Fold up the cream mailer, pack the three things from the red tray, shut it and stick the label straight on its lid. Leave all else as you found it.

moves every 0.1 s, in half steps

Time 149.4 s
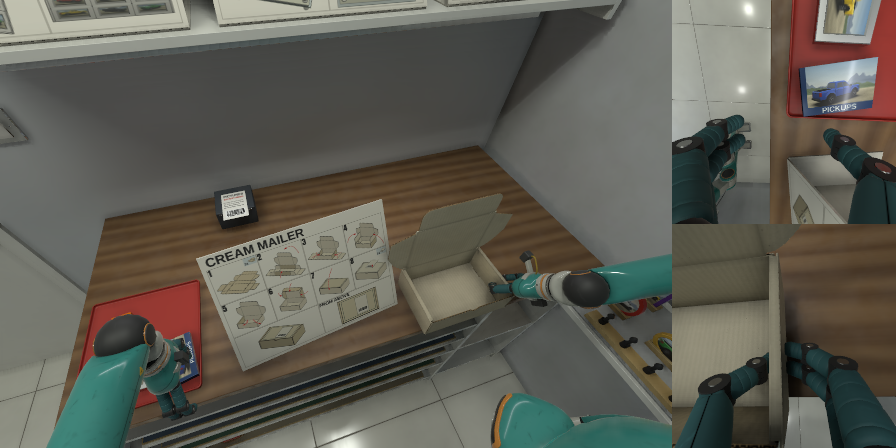C549 R610682351479583552595505531003t500487643i512507644m488507645e693609318 L423669286500600500471500596087t500553646i512449647m488449647e447595218

hold
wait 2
R501502497
R500504496
hold
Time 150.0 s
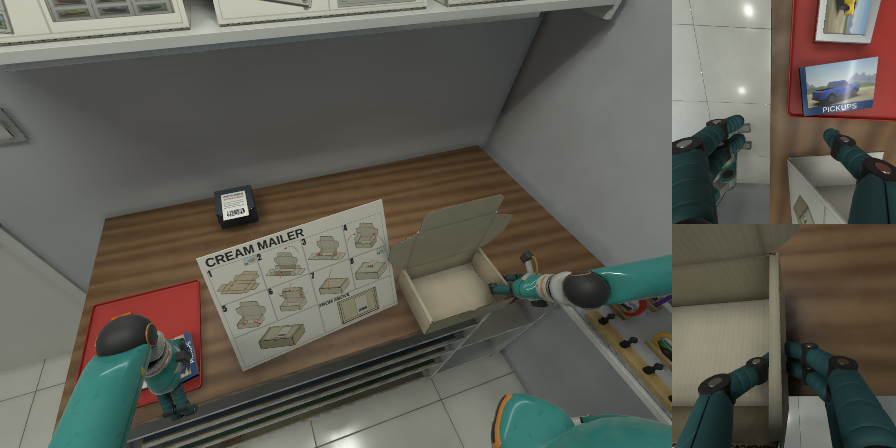C549 R610683350479582552595505531003t500487643i512507644m488507645e693609318 L423669286500600500471500596087t500553646i512449647m488449647e447595218

Rt500522489i500484493m500481491
Rt500517492i500488495m500485493
Rt500518491i500487494m500484492
R502504499t500523488i500483492m500480490
Rt500526485i500480490m500478488 B501501500
R506504498i500481490 B501502500
R509504499 B502503500
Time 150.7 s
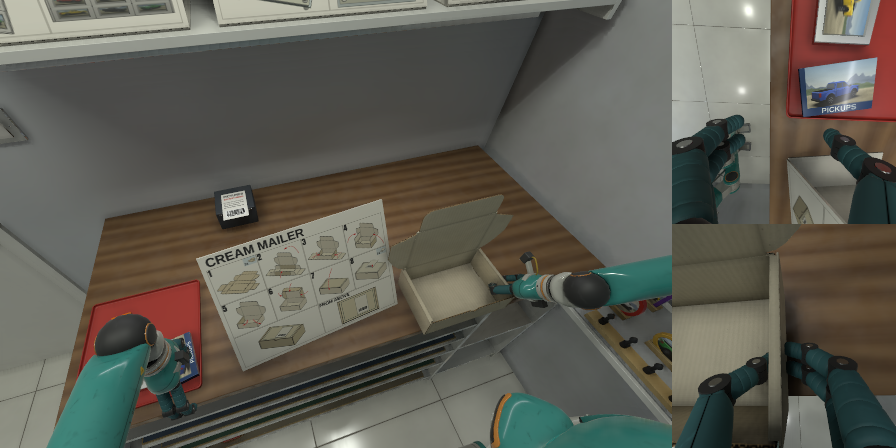C549 R610683350478582552595505531003t500486643i512507644m488507645e693609318 L422669286500600500470500596087t500553646i512449647m488449647e447595218

R511504498 B502505500
R513504499 B503506500
R515504497 B503507500
R518504498 B504508500
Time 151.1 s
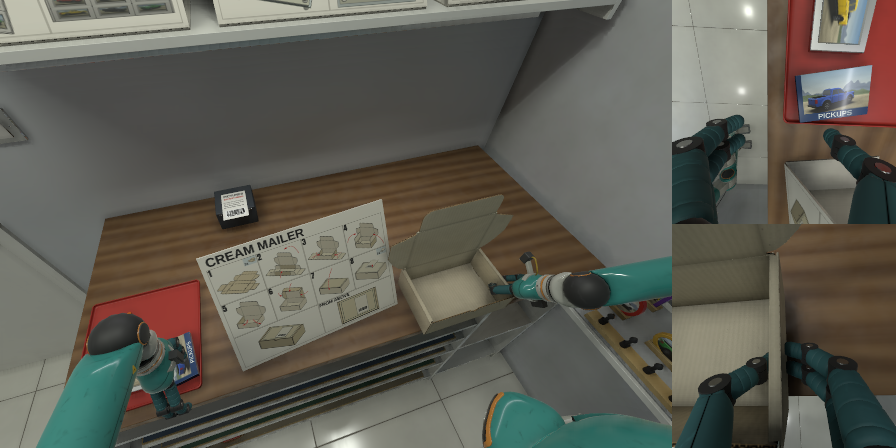C549 R610683350478582552595505531003t500487643i512507644m488507645e692608316 L419669287500600500470500596087t500553646i512449647m488449647e444595218

R521504496 B504509500
R521504496 B505509500
R524504496 B505510500
R528504496 B506512501
